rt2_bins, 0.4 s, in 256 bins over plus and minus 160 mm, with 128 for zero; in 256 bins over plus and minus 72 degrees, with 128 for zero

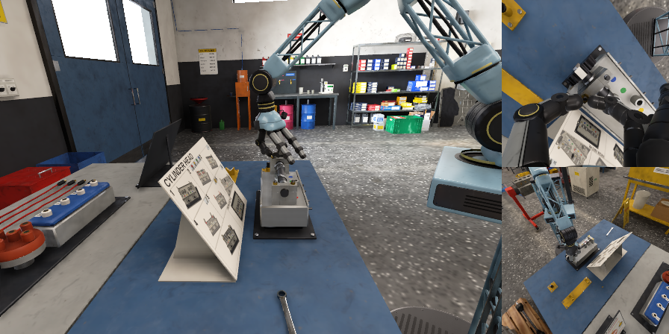R 687 153 173, -7 -10 -99, -98 20 5, 6, tips 0 -16 158, 30 125 157, 0 14 161, -30 124 157. Base. Camera 149 944 465, 60 -73 -33, -78 -62 -3

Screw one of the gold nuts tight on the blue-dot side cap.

0 128 128 127 126 124 89 255 128 129 127 128 121 134 128 126 127 128 120 134 128 128 128
